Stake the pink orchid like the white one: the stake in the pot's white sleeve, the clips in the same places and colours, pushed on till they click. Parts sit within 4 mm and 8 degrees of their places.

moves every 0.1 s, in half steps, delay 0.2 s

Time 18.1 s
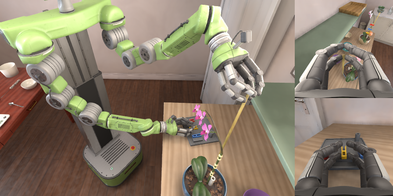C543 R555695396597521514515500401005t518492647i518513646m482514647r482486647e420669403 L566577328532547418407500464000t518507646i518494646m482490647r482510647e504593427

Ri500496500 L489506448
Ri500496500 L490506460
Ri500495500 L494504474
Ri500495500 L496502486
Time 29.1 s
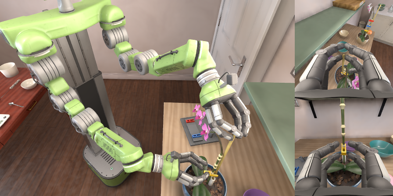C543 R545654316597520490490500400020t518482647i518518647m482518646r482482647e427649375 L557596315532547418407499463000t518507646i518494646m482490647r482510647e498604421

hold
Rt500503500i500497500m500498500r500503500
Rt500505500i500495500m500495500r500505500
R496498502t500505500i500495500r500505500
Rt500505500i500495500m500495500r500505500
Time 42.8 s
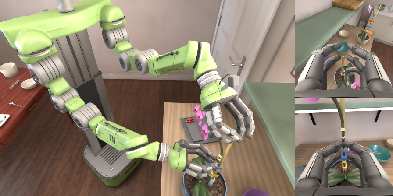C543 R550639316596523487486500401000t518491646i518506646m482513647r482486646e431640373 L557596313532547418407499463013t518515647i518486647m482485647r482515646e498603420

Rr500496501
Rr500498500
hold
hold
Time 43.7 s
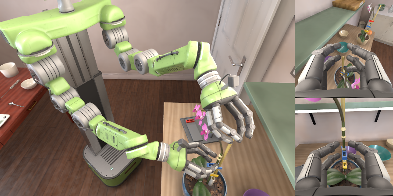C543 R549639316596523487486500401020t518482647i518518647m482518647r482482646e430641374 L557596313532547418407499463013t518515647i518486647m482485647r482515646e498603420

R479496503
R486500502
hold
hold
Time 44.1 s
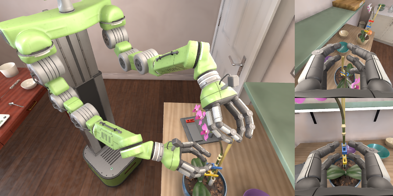C543 R544639317596523487486500401020t518482647i518518647m482518647r482482646e427643375 L557596313532547418407499463013t518515647i518486647m482485647r482515646e498603420

Rt500502500i500497500m500497500r500502500
Rt500505500i500494500m500494500r500505500
Rt500505500
Rt500505500i500494500m500494500r500505500
Rt500505500i500494500m500494500r500505500
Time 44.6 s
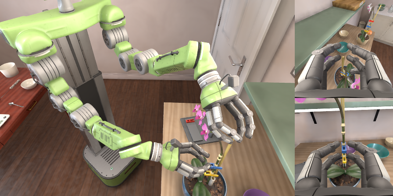C543 R544640317596523487486500401013t518486647i518514647m482515647r482485647e427643375 L557596313532547418407499463013t518515647i518486647m482485647r482515646e498603420

Rt500505500i500494500m500494500r500505500
Rt500505500i500494499m500494499r500505500
Rt500505500m500495499r500505500
Rt500502499i500497499m500497499r500502499
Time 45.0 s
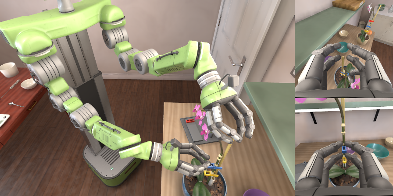C543 R544639317596523487486500401000t518492647i518508647m482508647r482491647e427643375 L557596313532547418407499463013t518515647i518486647m482485647r482515646e498603420

Rt500504498i500492497m500493497r500506497
Rt500504498
Rm500494498
R501498502r500505498 L497498504
L495498504
R504498503 L495498503
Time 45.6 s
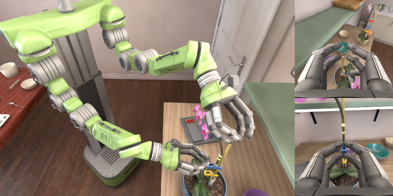C543 R544639317596523487486500401000t518493647i518506647m482505647r482493646e427643375 L557596313532547418407499463013t518515647i518486647m482485647r482515646e498603420

R505498502 L495498503
R507498501t500504498i500494497 L495498503
R508500503 L495500503
R510500502i500494498m500495498 Lm500501500
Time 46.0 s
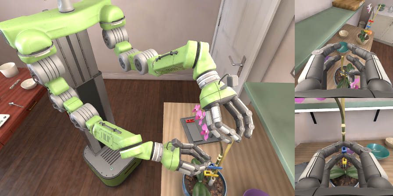C543 R545639317596523487486500401000t518493647i518506647m482505647r482493646e428642375 L556596313532547418407500463013t518515647i518486647m482485647r482515646e497603420

R512502501t500503499
Ri500495498 Lm500503499
Rt500503498m500496498r500505498 Lm500504499
hold
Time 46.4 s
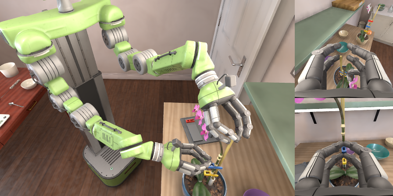C543 R545639316596523487486500401000t518493647i518506647m482505646r482492646e428642375 L556595313532547418407500463013t518515647i518486647m482482647r482515646e497603420

R508502503499500498500r500504499 Lm500505499
R502502504t500499499i500500499m500501500r500499500 Lm500505498
R494502505t500490500i500511500m500511501r500491501 L504500503m500505498
R478502515t500484500i500518500m500518501r500484501 Lm500504499
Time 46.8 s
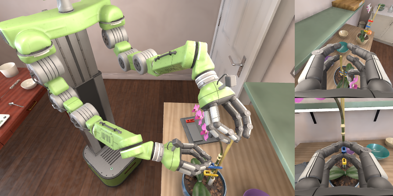C543 R545639317596523487486500401000t518493646i518505647m482505646r482493645e428642375 L556596313532547418407500463013t518515647i518486647m482483647r482515646e497603420

R460500528t500486500i500517500m500517500r500485501 L504498505m500501500
R447502551t500492500i500510500m500510500 Lm500498501
R445506576r500496500 L496494506
R461516600r500499500
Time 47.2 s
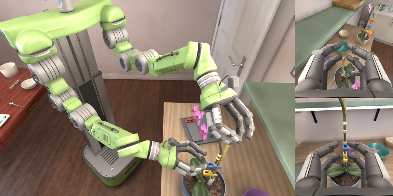C543 R540640320596523486486500401028t518477646i518522646m482521646r482478646e421646381 L557596312532547418407499463013t518515647i518486647m482487646r482515646e498603420

R481526615t500501500
R505538624i500499500m500499500r500501500
R521546625
R529550623
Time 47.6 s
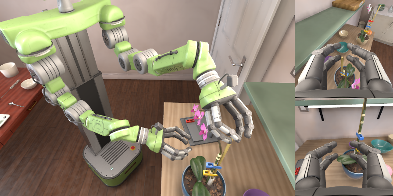C543 R533645342596523486486500401032t518476646i518524647m482523646r482476646e411653395 L557596313532547418407499463013t518515647i518486647m482486647r482515646e498602420

R527554620501496497500
R523558611499490494500
R518566604498486492500
R514570597500482491500 L498498501
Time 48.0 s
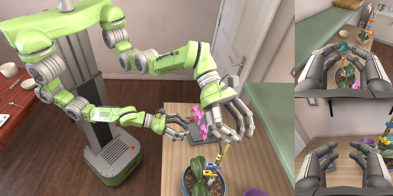C543 R539656367597522488487500401030t518477646i518523646m482523646r482477646e407657403 L557596313532547418407499463013t518515647i518486647m482486647r482515646e498602420

R511572594501480488500
R511572590500480487500
R511572590501480488500
R509566582499482489500
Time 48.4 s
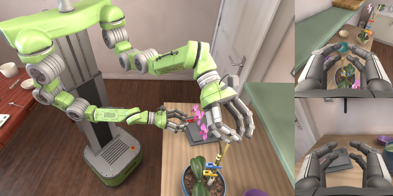C543 R542671388599514500500500400030t518477646i518523646m482522646r482477646e405666406 L557596312532547418407499463013t518515647i518486647m482486647r482515646e498602420

R507556572499484489500
R505540553499488494500m500501500
R503524534500492496500
R500512518
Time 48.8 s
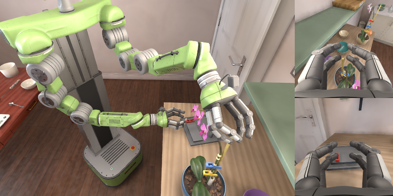C543 R545684405599507512512500401030t518477646i518523646m482522646r482477646e406675408 L557596312532547418407499463013t518515647i518486647m482486647r482515646e498602420

R496504506
R496500502500498500500
hold
hold
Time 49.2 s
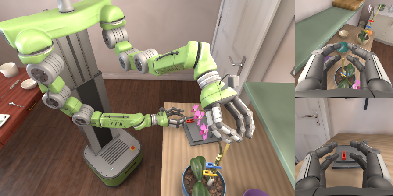C543 R545687408599505514514500401030t518477646i518523646m482523646r482477646e406676408 L557596312532547418407499463013t518515647i518486647m482486647r482515646e498602420

hold
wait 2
R497498499
hold
hold
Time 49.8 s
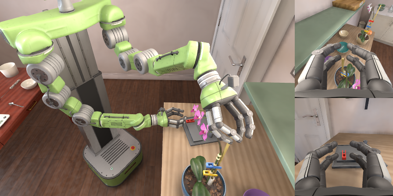C543 R545687408599505515515500401030t518477646i518523646m482523646r482477646e406676408 L557596312532547418407499463013t518515647i518486647m482486647r482515646e498602420

hold
R501502502
R504506503
R509510505
R515512504
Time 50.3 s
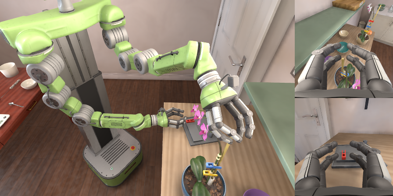C543 R545688408599505515515500401030t518477646i518523646m482523646r482477646e407677408 L557596312532547418407499463013t518515647i518486647m482486647r482515646e498602420

R518518505
R519522507
R518520505
R515516504
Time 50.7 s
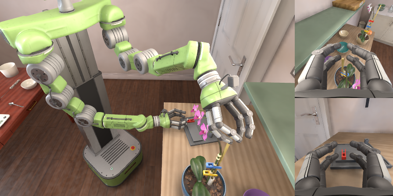C543 R549692408599505515515500401030t518477646i518523646m482523646r482477646e411678407 L557596312532547418407499463013t518515647i518486647m482486647r482515646e498602420

R511512504
R506508504
hold
hold
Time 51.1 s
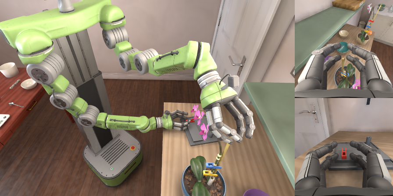C543 R552695409599505515515500401030t518477646i518523646m482523646r482477646e414678407 L557596312532547418407499463013t518515647i518486647m482486647r482515646e498602420

hold
Rt500502500i500498500m500498500r500502500
Rt500504500i500495500m500496500r500504500
Rm500496500r500504500
Rt500504500i500495500m500496500r500504500
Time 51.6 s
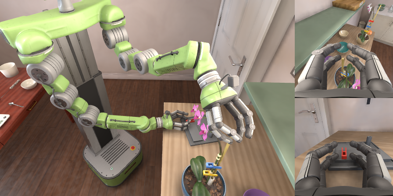C543 R552695409599505515515500401026t518479646i518521646m482522646r482479646e414678407 L557596312532547418407499463013t518515647i518486647m482486647r482515646e498602420

Rt500504500i500495500m500496500r500504500
Rt500504500i500495500m500496500r500504500
Rt500504500i500495500m500496500r500504500
Rt500504500i500495500m500496500r500504500
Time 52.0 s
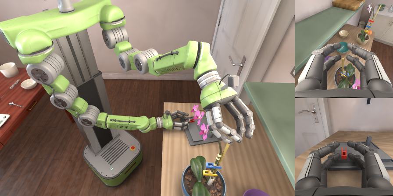C543 R552695409599505515515500401015t518484646i518515647m482517646r482483646e414678407 L557596312532547418407499463013t518515647i518486647m482486647r482515646e498602420

Rt500504500i500495500m500496500r500504500
Rt500504500i500495500m500496500r500505500
Rt500504501i500495500m500501500r500499500
Rt500504501i500495500m500501500r500499500
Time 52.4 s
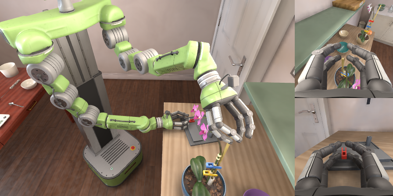C543 R552695409599505515515500401004t518489646i518509647m482514647r482486647e414678407 L557596312532547418407499463013t518515647i518486647m482486647r482515646e498602420

Rt500504500
Rt500501499i500498499m500497499r500503499
Rt500505497i500492496m500490497r500510497
Rt500506497i500491495m500489496r500511496
Rt500504499i500495498m500494498r500507498
Rm500494498r500506498
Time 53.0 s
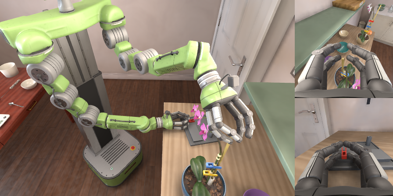C543 R552695409599505515515500401000t518493646i518505646m482513647r482487647e414678407 L557596312532547418407499463013t518515647i518486647m482486647r482515646e498602420

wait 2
R498492501
R497484499
R496470495t500503498
R493456490500502500500i500496498
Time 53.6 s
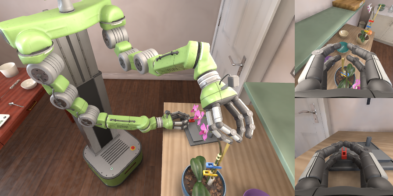C543 R552693409599505515515500401000t518493647i518505646m482513647r482487647e414677407 L557596312532547418407499463013t518515647i518486647m482486647r482515646e498602420

R488442475499506498500
R481434456499510498500
R475426432501514497500t500502499
R470424417500516496500
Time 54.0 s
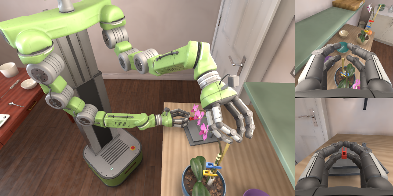C543 R550682403599505511511500401000t518493646i518505646m482513647r482487647e411674407 L557596313532547418407499463013t518515647i518486647m482486647r482515646e498602420

R467424411500518496500
R467424410500520496500
R467426410500518496500
R468424409500516496500
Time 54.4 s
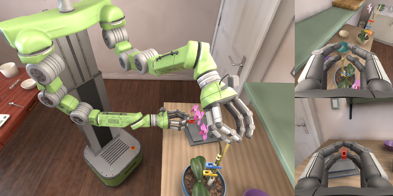C543 R543666384600503498498500400000t518492646i518505646m482513647r482487647e406668405 L557596312532547418407499463013t518515647i518486647m482486647r482515646e498602420

R470426408501514497500
R472426407499510498500
R471428405499506498500
R471426405
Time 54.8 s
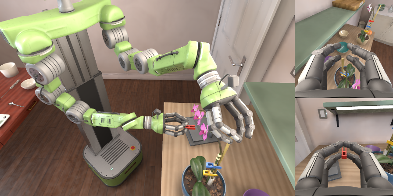C543 R537651363599501489489500401000t518492646i518505646m482513647r482487647e405664402 L557596312532547418407499463013t518515647i518486647m482486647r482515646e498602420

R474430406
R476430407
R482440414
R490448421
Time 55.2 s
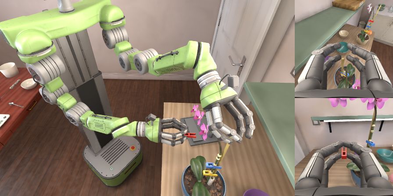C543 R532636343599500488488500401000t518492646i518505646m482513647r482487647e410660394 L557596312532547418407499463013t518515647i518486647m482486647r482515646e498602420

R500460429
R507468435
R509474443
R507480453
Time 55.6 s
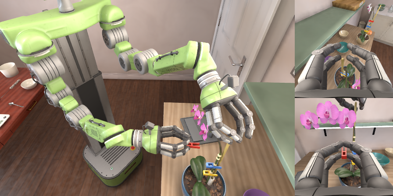C543 R531627326599500488488500401000t518492646i518505646m482513647r482487647e416654384 L557596312532547418407499463013t518515647i518486647m482486647r482515646e498602420

R505484469
R502490481
hold
hold
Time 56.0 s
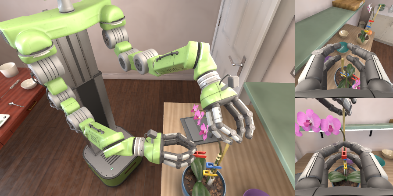C543 R533624318599500488488500401000t518492646i518505646m482513647r482487647e419650378 L557596312532547418407499463013t518515647i518486647m482486647r482515646e498602420

R499498503
hold
hold
R504500503
R510500502500498500500
